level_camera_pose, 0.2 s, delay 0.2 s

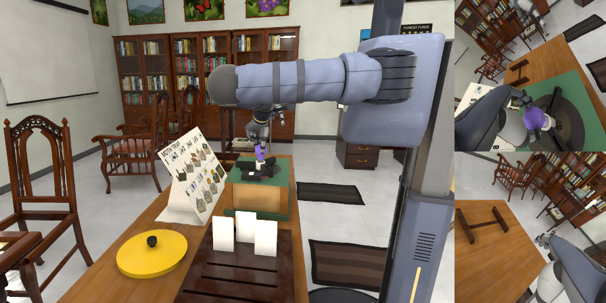R 232 260 1298, -5 100 -1, -30 0 95, 96, tips 14 -27 114, 21 121 115, 4 122 115, -12 122 112, -28 115 94. L 123 304 1002, 0 100 -1, 15 -1 -99, 36, tips 15 -20 124, 24 -71 125, 6 -70 126, -10 -43 56, -22 -41 51. Base. Camera 501, -1 30 95, 100 2 0
R558565575495600499470500595096t500500500i500500500m500500500r500500500l500500500 L531576500500600499515499401036t500500500i500500500m500500500r500500500l500500500 B500500500

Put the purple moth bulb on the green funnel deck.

Rt502499500m500500501l499503497 L531576500500600499462499407021t502485497i499508499m500509497
